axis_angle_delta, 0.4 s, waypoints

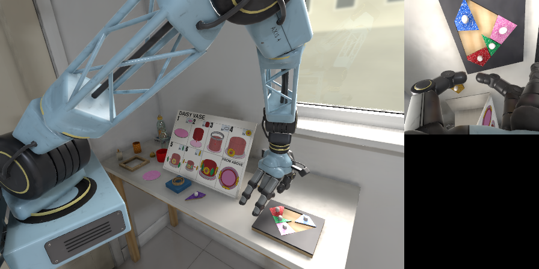R 650 -152 826, 4 3 -100, -100 6 -4, 18, tips 0 -22 158, 30 124 157, 0 19 160, -30 124 158. Camera 102 -534 1326, 52 76 -38, 81 -58 -6

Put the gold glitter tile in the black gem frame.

position: 5.6 8.9 -1.6; rotation: 0.14 0.44 0.89 12.4; gripper: 1.8; thumb: 0.0 -0.1 0.0; index: 0.0 0.0 0.0; middle: 0.0 -0.1 0.0; ring: 0.0 0.1 -0.1
